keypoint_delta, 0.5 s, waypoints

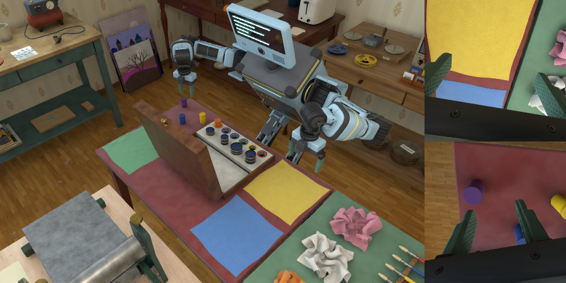R -175 1018 1503, 0 100 -1, 87 -1 -49, 52. L 299 923 897, -1 100 0, 65 1 -76, 110. Base. Camera 1126, -3 67 74, 100 4 0

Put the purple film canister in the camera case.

R479511526499499502498500500 L500500500 B500500500
